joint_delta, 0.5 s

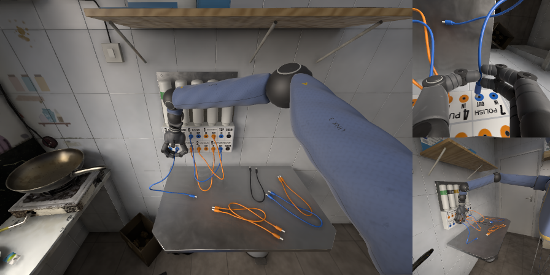R joints 106 -4 -108 77 -64 16 77, 813 282 232, 8 16 -98, -11 98 15, 0, tips 0 -14 159, 15 8 160, -15 9 160. Torso joints 713. Base. Head 7 31. Camera 148 10 772, 85 11 -52, 13 -99 0

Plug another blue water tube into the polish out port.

R481483485452512500470500t500505497i500497498m500498499 B500500500 E500500
